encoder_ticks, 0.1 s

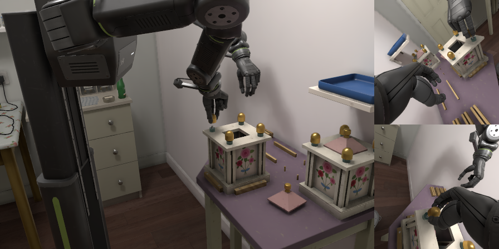R joints 101 16 -130 123 33 -30 71, 349 55 195, 0 0 -100, 31 95 0, 17, tips 13 25 104, 20 55 105, 5 55 105, -8 35 47, -18 35 43. L joints 96 67 -118 108 108 -35 -38, 468 231 221, 0 0 -100, -42 91 0, 25, tips 12 -20 104, 20 -58 105, 5 -58 105, -8 -33 55, -18 -33 50. Torso joints 850. Base. Camera 352 -877 555, -8 92 -37, 100 6 -6
3202,2224,570,3448,2424,1710,2857,17,13,25,104,20,55,105,5,55,105,-8,35,47,-18,35,43,3136,2805,708,3280,3282,1646,1612,25,12,-20,104,20,-58,105,5,-58,105,-8,-33,55,-18,-33,50,850,0,0,2048

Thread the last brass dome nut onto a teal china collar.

3197,2225,569,3446,2420,1710,2856,3,13,38,100,19,49,103,5,49,102,-8,35,47,-18,35,43,3136,2806,708,3280,3282,1647,1611,25,13,-20,104,20,-58,105,5,-58,105,-8,-33,55,-18,-33,50,850,0,0,2048
